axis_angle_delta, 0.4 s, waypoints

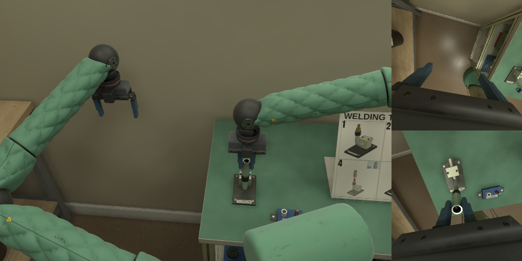R 513 129 175, 0 0 -100, 0 -100 0, 24. L 624 561 273, 0 0 -100, 0 -100 0, 110. Camera -254 135 1038, 72 14 -68, 13 -99 -6

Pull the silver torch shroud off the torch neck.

right position: 0.0 0.0 5.6; rotation: 0.76 -0.62 -0.18 0.1; gripper: 0.0
left rotation: 0.66 -0.75 0.03 0.1
